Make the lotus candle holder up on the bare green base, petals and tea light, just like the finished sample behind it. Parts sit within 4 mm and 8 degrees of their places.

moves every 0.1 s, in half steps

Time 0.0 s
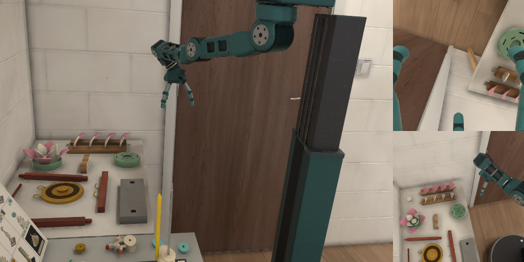C519 R482608655500600500400500501148t500416653i573542653m427542653e507542606

hold
R491502508505492503500t500506500i495497500m505497500
R477506522515478511500t500512500i490494500m510494500
R472510516519462513500t500511500i490494500m510494500
R476510494519450507500t500509500i491495500m509495500
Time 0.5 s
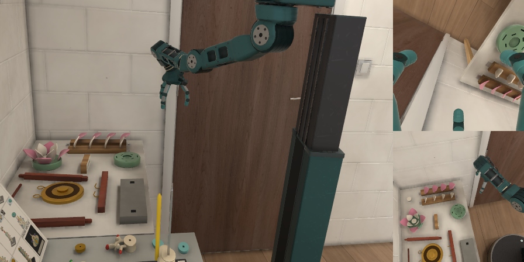C519 R477609658493599509402494481127t500428653i562536653m438536653e508552602

R482510470516444500500t500506500i491495500m509495500
R489512444510436494500t500505500i491495500m509495500
R494514423506432489500t500505500i491495500m509495500
R498518409501432486500t500507500i491495500m509495500
R497522408497434487500t500508500i490494500m510494500
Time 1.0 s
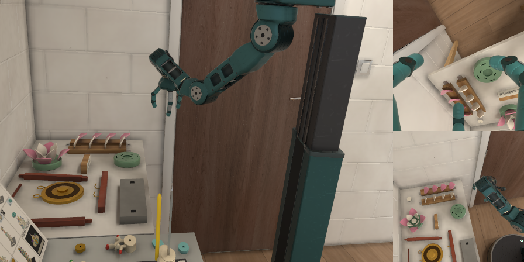C519 R475613641494599511430503429100t500438653i549528653m451528653e513578584

R497524408492438488500t500508500i490494500m510494500
R497524408491438489500t500508500i490494500m510494500
R497524413489436491500t500508500i490494500m510494500
R495524417491434492500t500508500i489494500m511494500
R490524421493432495500t500510500i495497500m505497500
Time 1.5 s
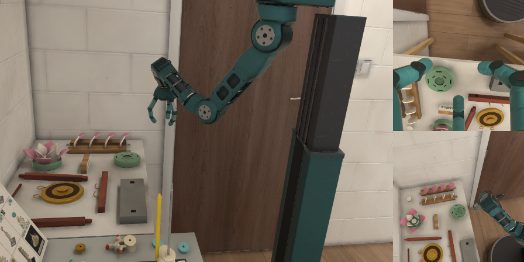C519 R474619617499600501482501402067t500451653i533519653m467519653e520591569

R487522424497428497500t500512500i495497500m505497500
R487522427499426498500t500512500
R488522428497426500500t500505499i491495498m509495498
R487522430498426501500i499499500m501499500
R485520431498428501500t500503500
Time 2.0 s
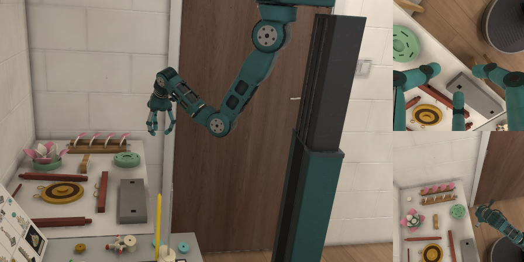C519 R471624600500600500542500409050t500462652i527515652m473516652e530598558

R488520437500434500500
R490516445500444500500
R493510464498464501500
R496506483498482501500
R500504494498492501500
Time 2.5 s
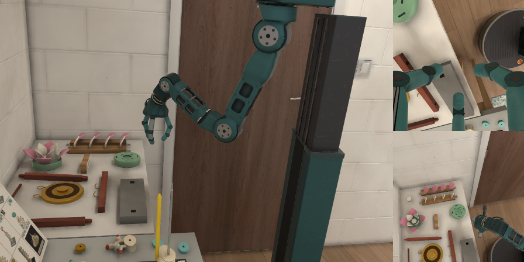C519 R468628588500600500576500435051t500466653i529517653m471517653e535601553

hold
hold
hold
B501500498
B506500487
B513500469
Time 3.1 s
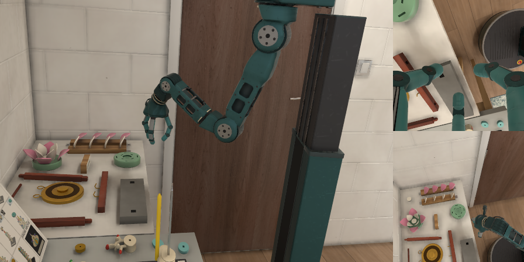C519 R468628589499600500576500435051t500466653i529517653m471517653e535601554

R497500503 B520499451
B525499440
R495502504499502498500 B527498438
B525499442
B520499453
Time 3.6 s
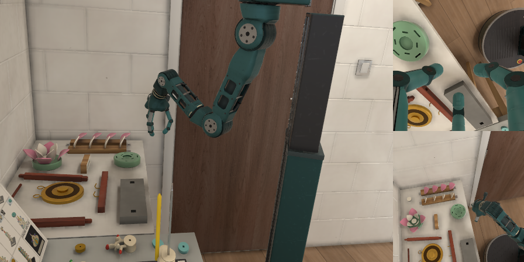C519 R467628612500600500560500420051t500466653i529517653m471517653e526601564

B512499470
B505500488
R503498495 B501500499
B500500500
R499500498 B501500497
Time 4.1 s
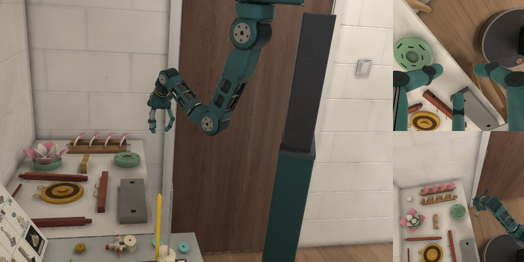C519 R468628618500600500556500417051t500466653i529517653m471517653e524601567

B502500494
B503500492
B504500491
B505500490
B505500488
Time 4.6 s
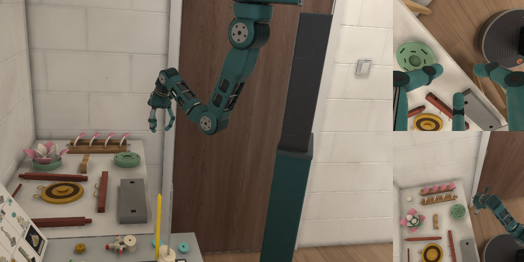C519 R469628621500600500553500415051t500466653i529517653m471517653e523601569

B505500487
B506500486
B506500486
B507500485
B507500484
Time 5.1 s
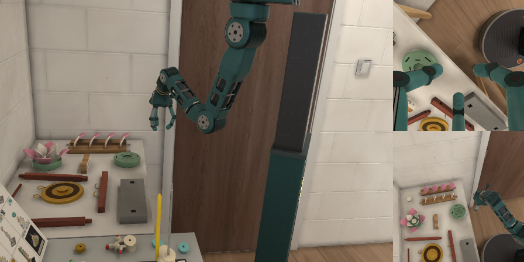C519 R469628626500600500550500413051t500466653i529517653m471517653e521601572

B507500483
B507500482
B508500482
B508500482
B508500482
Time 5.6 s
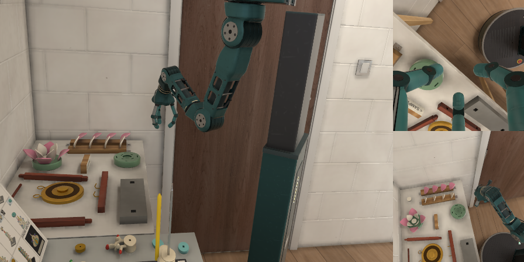C519 R471628634500600500543500410051t500466653i529517653m471517653e519601576

B507500481
B507500482
B508500482
B508500483
B507500483
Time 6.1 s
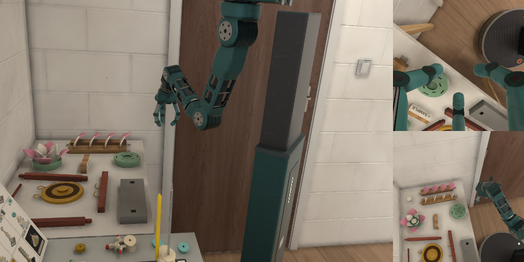C519 R474628641500600500538500407051t500466653i529517653m471517653e517601580

B506500484
B506500485
B506500486
B506500487
B505500488
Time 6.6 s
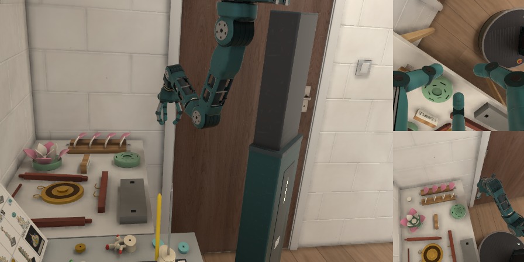C519 R476628647500600500532500405051t500466653i529517653m471517653e516601583

B505500489
B504500491
B503500492
B502500494
B502500495
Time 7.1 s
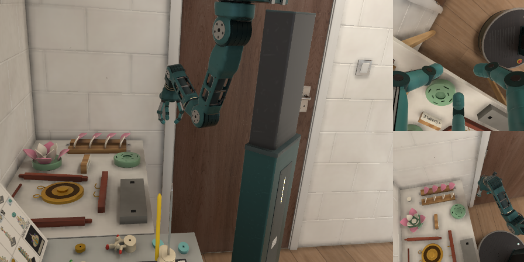C519 R477628651500600500529500404051t500466653i529517653m471517653e516601585

hold
B501500498
hold
hold
hold
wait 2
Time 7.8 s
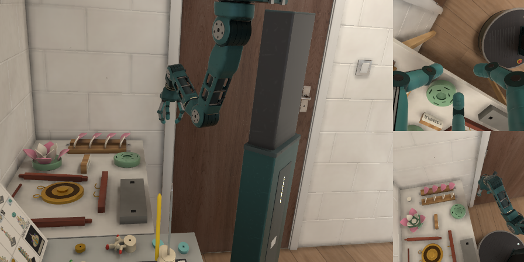C519 R478628651500600500528500404051t500466653i529517653m471517653e516601586

hold
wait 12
B500500498
B500500495
B500500492
hold
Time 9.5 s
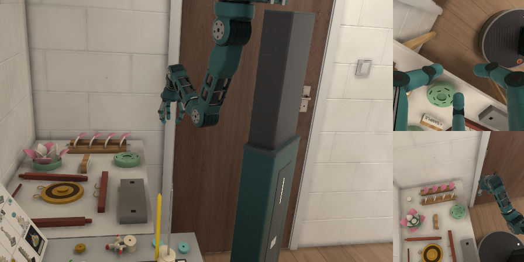C519 R479628652500600500527500404051t500466653i529517653m471517653e516601586

hold
hold
hold
hold
hold
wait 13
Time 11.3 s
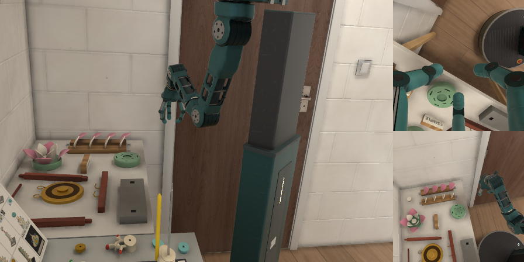C519 R479628652500600500527500404051t500466653i529517653m471517653e516601586

B492500500
B478500500
B463500501
B452500501
B445500501
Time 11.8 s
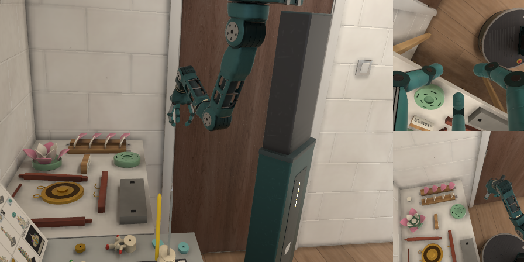C519 R493628643500600500527500404051t500466653i529517653m471517653e527601579

B445500501
B452500502
B464500501
B480500501
B493500497
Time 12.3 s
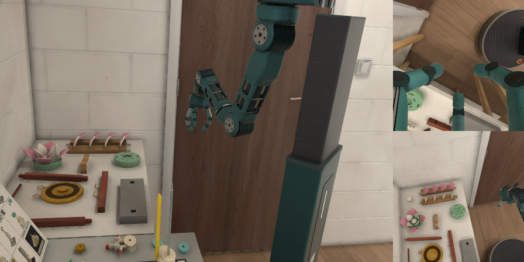C519 R509628631499600500527500404051t500466653i529517653m471517653e545601566

B500500486
B501500471
R501500502 B501500456
B500500444
R506498500 B500500435
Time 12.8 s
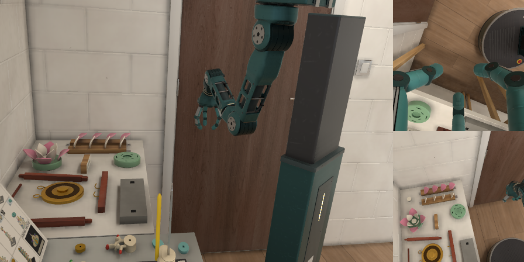C519 R523628641500600500514500401051t500466653i529517653m471517653e549601570

B500500428
B500500425
B500500425
B500500429
B500500435
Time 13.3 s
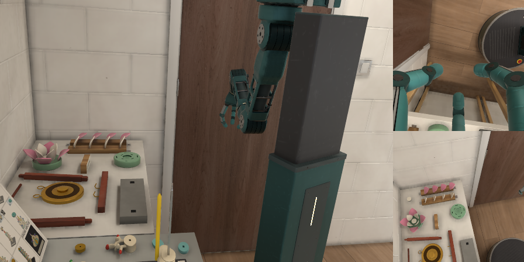C519 R554628651500600500487500401051t500466653i529517653m471517653e560601576

B500500444
B500500456
B500500470
R497500500 B500500485
R496500498 B503500500
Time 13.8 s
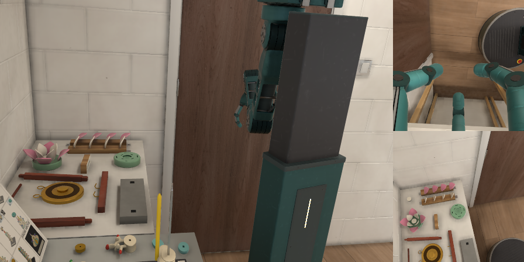C519 R568628653500600500475500403051t500466653i529517653m471517653e567601578

B508500512
B516500522
B524501531
B531501540
B538502548
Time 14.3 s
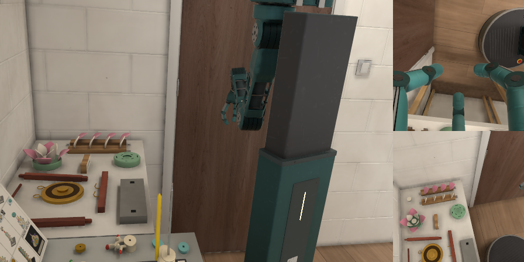C519 R550628661500600500485500401051t500466653i529517653m471517653e558601585

R496502501 B545502556
R496500501 B550503563
B554503569
B558504575
B562504579
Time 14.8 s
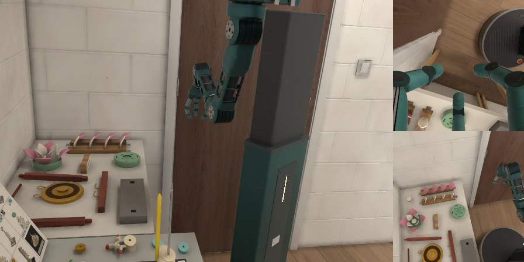C519 R503628674500600500510500401051t500466653i529517653m471517653e532601602

B564505581
R497500497 B565505582
R497500497 B566505582
B565505581
B563505580
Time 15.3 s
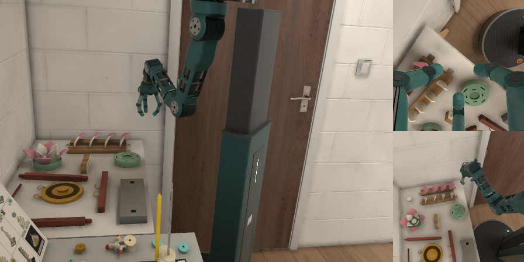C519 R444628674500600500540500408051t500466653i529517653m471517653e494601613

B560505577
B557504571
B553504565
B548503560
B542503553
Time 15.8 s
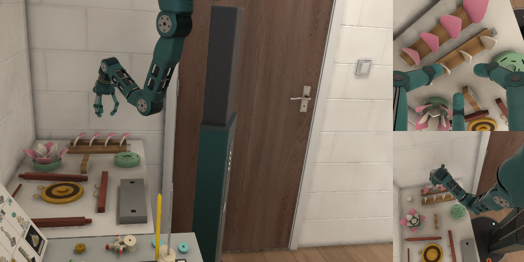C519 R397628660500600500561500421051t500466653i529517653m471517653e459601614

R503498500 B536502544
B529502535
B521501525
B513501516
R507498502
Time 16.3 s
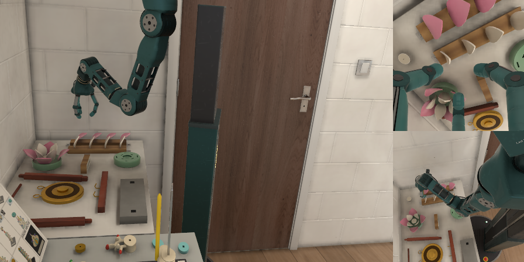C519 R379628651500600500569500428051t500466653i529517653m471517653e443601611

hold
hold
hold
hold
hold
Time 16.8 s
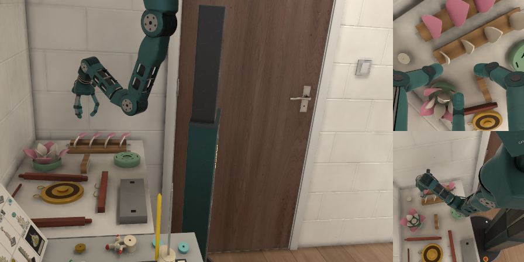C519 R380628651500600500569500428051t500466653i529517653m471517653e443601611

hold
hold
hold
R493502501 B500500500
R480506501500498500500
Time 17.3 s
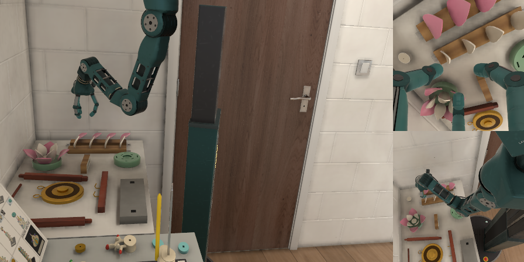C519 R379628651500600500569500428051t500466653i529517653m471517653e443601611

R454514502500496500500
R427522504500494500500
R406528504500494500500
R395530506501494502500
R390532504501492502500
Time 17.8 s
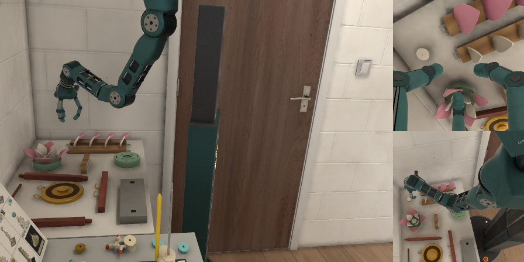C519 R357635653501600500573499432051t500466653i529517653m471517653e430595614

R392532506501492502500
R399530505501492502500
R415524505500494503500
R443516504501496504500
R470508502
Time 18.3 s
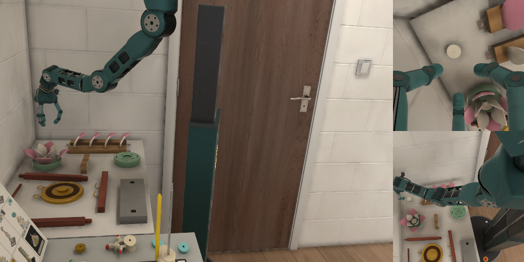C519 R336642654501600500577499436051t500466653i529517653m471517653e411581619

R489504499501498502500
hold
hold
R500500500
hold
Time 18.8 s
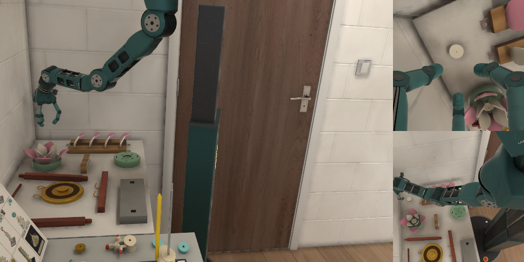C519 R335642654500600500577500437051t500466653i529517653m471517653e410580619

R500510500e500510500
R500526500e500528500
R500542500e500542500
R500550500e500546500
R500554500e500544500
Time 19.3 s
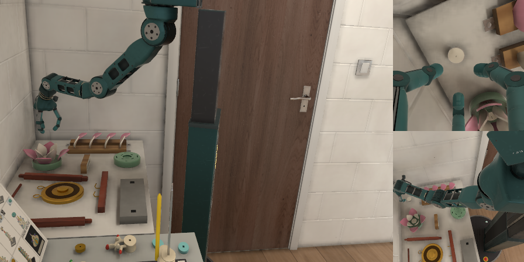C519 R335651654500600500577500437051t500466653i529517653m471517653e410587619

R500548500e500542500
R500542500e500542500
R500530500e502544499
Re503528500
hold
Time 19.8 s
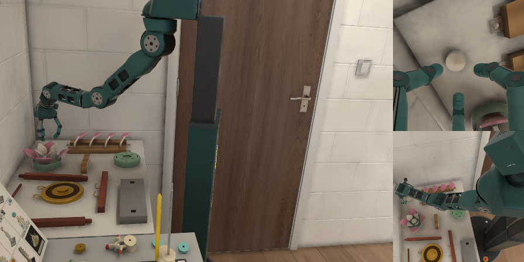C519 R335659654500600500577500437051t500466653i529517653m471517653e410598619

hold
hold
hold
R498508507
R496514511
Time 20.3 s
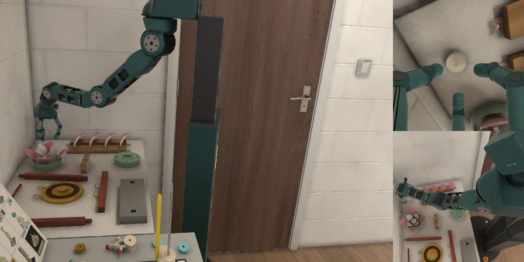C519 R335660654500600500577500437051t500466653i529517653m471517653e410597619

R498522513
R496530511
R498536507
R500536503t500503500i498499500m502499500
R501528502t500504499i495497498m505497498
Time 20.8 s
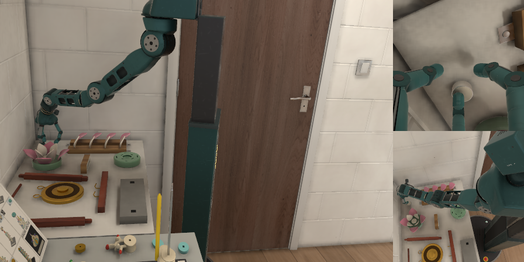C519 R334668656500600500577500437049t500467653i529516653m472516653e407594621

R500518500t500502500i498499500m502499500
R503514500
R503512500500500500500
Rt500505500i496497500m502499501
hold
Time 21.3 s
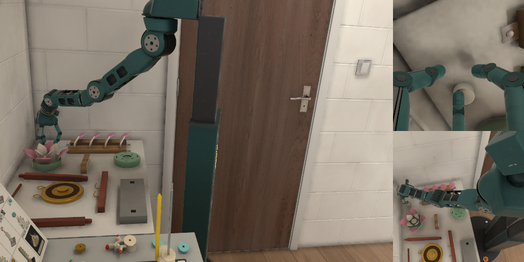C519 R334669656499600499577500437041t500471653i525515653m475515651e407593622

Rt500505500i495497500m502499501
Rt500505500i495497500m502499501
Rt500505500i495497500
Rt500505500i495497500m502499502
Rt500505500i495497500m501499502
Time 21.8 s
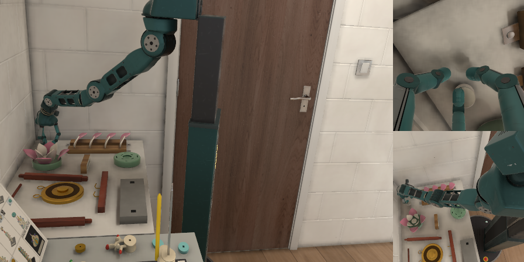C519 R334669657499600500577500437026t500479653i518510653m481511650e406593622

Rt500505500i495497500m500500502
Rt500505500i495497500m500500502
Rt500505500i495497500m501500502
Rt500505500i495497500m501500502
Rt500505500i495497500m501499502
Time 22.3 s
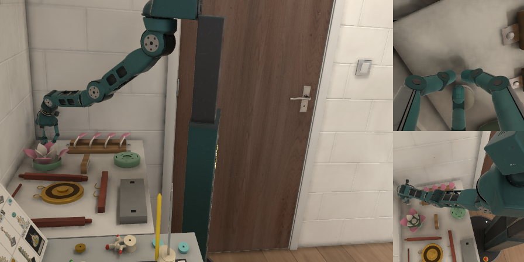C519 R334670657499600500577500437011t500487653i511506653m486508651e407593622

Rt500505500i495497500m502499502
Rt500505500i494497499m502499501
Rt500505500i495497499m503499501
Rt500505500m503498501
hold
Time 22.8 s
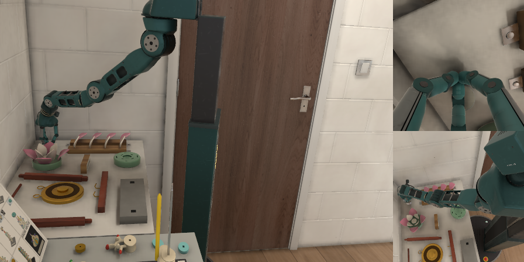C519 R334670656500600500577500437000t500492654i507504654m491505652e407593622

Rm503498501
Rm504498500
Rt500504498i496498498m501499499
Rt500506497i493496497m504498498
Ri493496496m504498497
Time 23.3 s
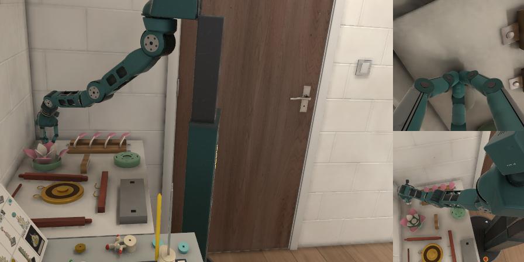C519 R334670656500600500577500437000t500493654i507504654m493504653e407593622

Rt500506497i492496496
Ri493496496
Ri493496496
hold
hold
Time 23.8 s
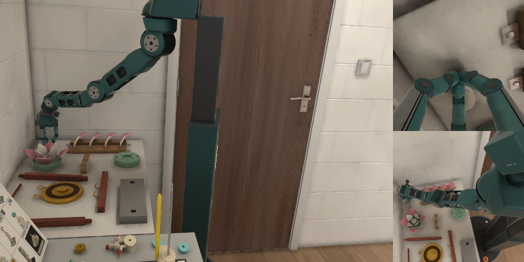C519 R334670656500600500577500437000t500493654i507504654m492504652e407593622

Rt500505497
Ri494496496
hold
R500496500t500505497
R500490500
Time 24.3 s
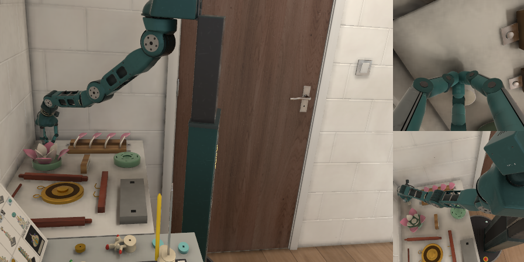C519 R334670656500600500577500437000t500493653i507504653m493504652e407593622

R502480499
R500470494i495497497
R501466483t500503498i496498497m503498498
R504474462t500492499i506503499m495503500
R506486452t500478500i519511500m483510501
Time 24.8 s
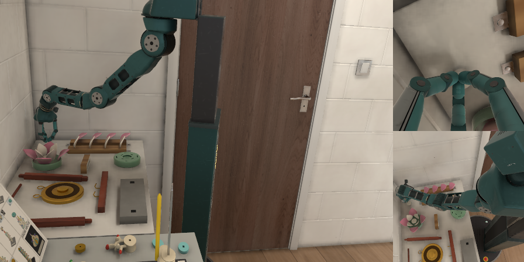C519 R335663651499600500577500437005t500488652i509505652m491505652e410598619

R506492461t500478499i524514500m478512501
R503494476t500480500i519511500
Rt500490500
Ri503502500
Rt500499500
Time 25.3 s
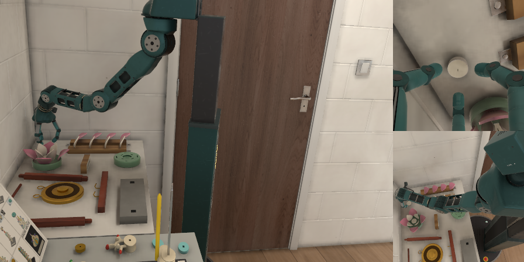C519 R336662646500600500577500437053t500465653i531518653m471517653e412601615

R500500500
R500504500t500501500
R500514500i499499500
R498526501
R498534501
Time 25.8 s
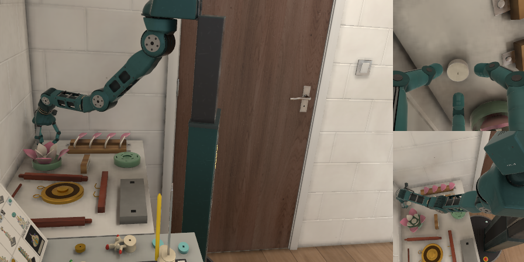C519 R335666647500600500577500437052t500465653i530517653m470517653e412600616

R498534501t500501500m501499500
R500528500t500504499i495497498m506497498
R500518500t500501500i499499500m502499500
Rt500502499i497498499m503498499
Rt500506499i493496498m507496498
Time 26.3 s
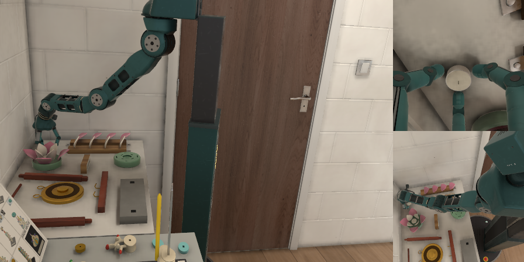C519 R335671647500600500577500437045t500468652i527515652m474515652e410599616

Rt500501500i499500500m501500500
Rt500503499i496498499m504498499
Rt500501501i500500501m500500501
Rt500503501i498499501m502499501
Rt500503501i498499501m502499501
Rt500504500m503498500
Rt500501500i499500500m501500500
Rt500505498i494497498m506497498
Rt500509496i489494495m511494495
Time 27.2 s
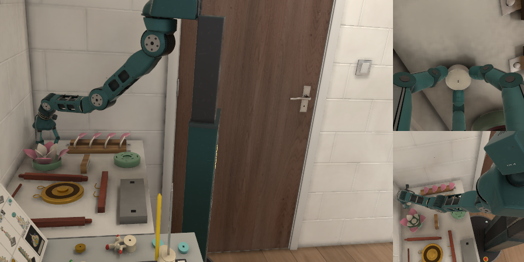C519 R335671647500600500577500437034t500474652i522513652m479512652e410599616

Rt500511495i486492493m514492493
Rt500510496i487493494
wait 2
R500498500
R500490500e500490500
R500478500e498476501
